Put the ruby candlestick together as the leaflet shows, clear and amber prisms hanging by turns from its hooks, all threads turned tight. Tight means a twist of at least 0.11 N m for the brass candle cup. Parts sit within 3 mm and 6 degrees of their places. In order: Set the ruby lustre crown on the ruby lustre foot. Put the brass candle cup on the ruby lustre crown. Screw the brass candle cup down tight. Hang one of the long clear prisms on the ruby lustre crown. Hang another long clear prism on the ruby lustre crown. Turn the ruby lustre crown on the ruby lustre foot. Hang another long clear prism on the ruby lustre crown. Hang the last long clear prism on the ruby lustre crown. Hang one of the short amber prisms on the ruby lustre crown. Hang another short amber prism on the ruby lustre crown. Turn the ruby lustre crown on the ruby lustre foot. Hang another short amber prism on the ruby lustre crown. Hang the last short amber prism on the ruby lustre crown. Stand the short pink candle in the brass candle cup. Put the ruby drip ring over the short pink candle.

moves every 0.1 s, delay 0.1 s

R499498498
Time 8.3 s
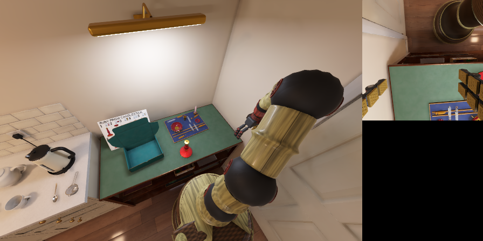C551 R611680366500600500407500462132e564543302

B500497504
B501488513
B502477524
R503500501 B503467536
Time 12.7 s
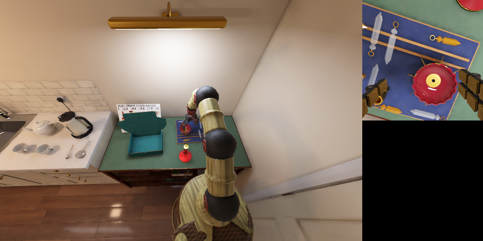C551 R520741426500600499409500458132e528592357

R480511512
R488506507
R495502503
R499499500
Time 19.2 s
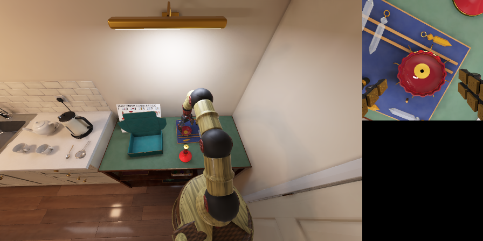C551 R512743424500600494417496444132e523595358

R500499500
hold
hold
R500503499500500499500
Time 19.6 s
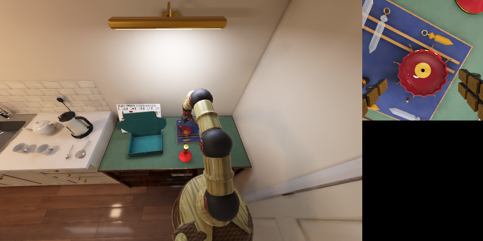C551 R512744425500600495417497444132e523596359

R500509499
R499514498
R499517498
R500516498
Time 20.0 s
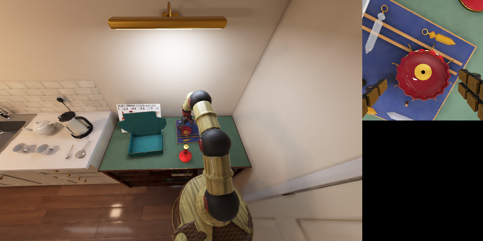C551 R512749425501600494417497444132e522600360

R500513498
R500509498
R500506498
R500501499
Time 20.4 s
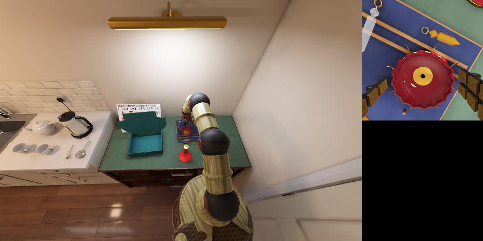C551 R512755424501600494417497444132e522605362

hold
R500498499500500500473
hold
hold
hold
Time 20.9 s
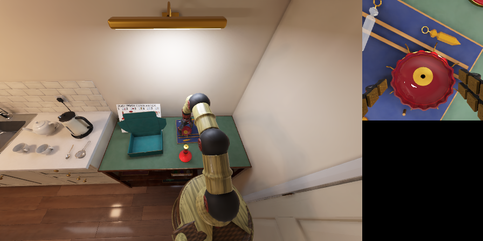C551 R512755425501600494417497444132e522605362

hold
hold
hold
hold
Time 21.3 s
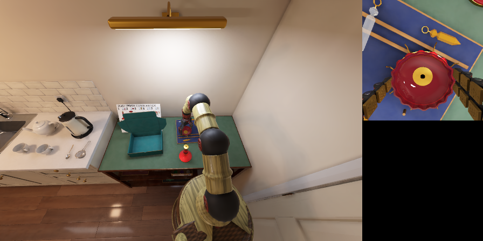C551 R512755425501600494417497444116e522605362

hold
hold
hold
hold
R500496498
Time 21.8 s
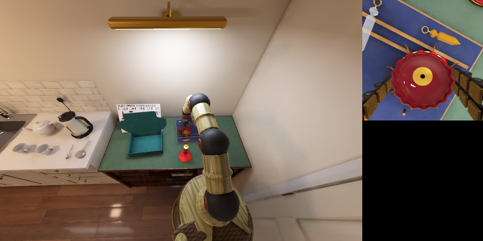C551 R512755425501600494417497444115e522605362

R500491498
R500483497
R500475494501500500500
R500468487501499500500
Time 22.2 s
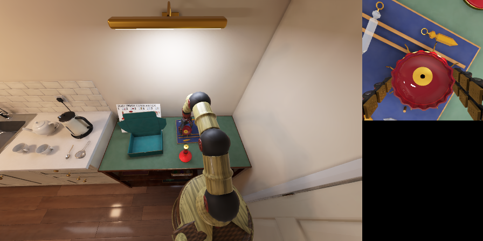C551 R512751423501600495417498444115e522602360

R499463481500497500500
R499460476500496500500
R498459472500496500500
R498458470500496500500
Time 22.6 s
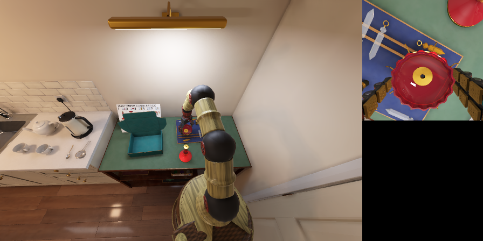C551 R512736415501600497419499441115e522588353

R499458470500496500500
R500458470500496500500
R499458470500496500500
R499459469500495500500
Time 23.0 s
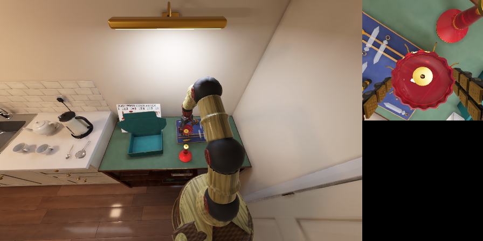C551 R511719403501600499423500436115e523570341

R499462467500495500500
R498467469500495501500
R498473472500496500500
R499482479500497500500
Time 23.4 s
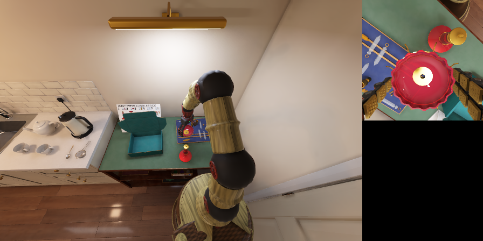C551 R510704390500600500428500430115e524556326

R499489486
R500494493499499500500
hold
hold
